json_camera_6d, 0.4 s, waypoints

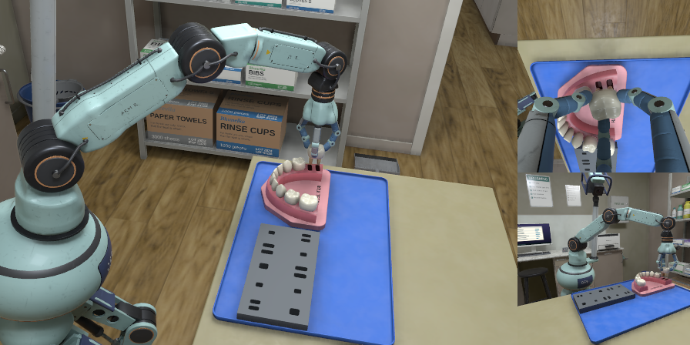R 155 -67 1448, -5 82 56, 75 40 -52, 38, tips 0 -26 146, 25 14 146, -23 13 146. Base. Camera 905, 5 -81 -59
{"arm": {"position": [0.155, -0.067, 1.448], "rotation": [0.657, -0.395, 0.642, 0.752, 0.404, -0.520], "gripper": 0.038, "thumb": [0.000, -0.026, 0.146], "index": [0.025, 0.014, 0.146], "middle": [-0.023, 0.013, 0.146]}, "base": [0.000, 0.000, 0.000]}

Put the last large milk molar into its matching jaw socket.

{"arm": {"position": [0.154, -0.051, 1.461], "rotation": [0.656, -0.383, 0.650, 0.753, 0.396, -0.526], "gripper": 0.023, "thumb": [0.000, -0.005, 0.137], "index": [0.001, -0.002, 0.133], "middle": [0.002, -0.001, 0.132]}, "base": [0.000, 0.000, 0.000]}
